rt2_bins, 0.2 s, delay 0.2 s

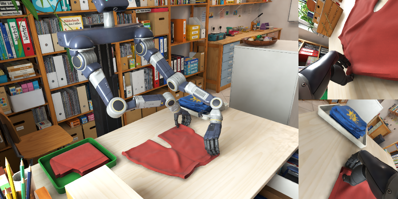R 363 227 16, 0 0 -100, 7 100 0, 30, tips 15 23 124, 21 68 126, 4 69 125, -13 69 121, -28 71 109. L 667 122 18, 34 1 -94, -5 100 -1, 28, tips 15 -25 124, 21 -69 125, 4 -69 125, -13 -69 121, -27 -72 110. Base. Camera 1174 -755 717, -69 62 -38, 68 73 -5

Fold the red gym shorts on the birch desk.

0 128 127 128 128 128 128 213 128 129 128 128 125 128 128 125 128 128 126 128 128 125 128 128 127 128 128 128 128 214 128 126 128 128 130 128 128 131 128 128 131 128 128 131 128 128 128 128
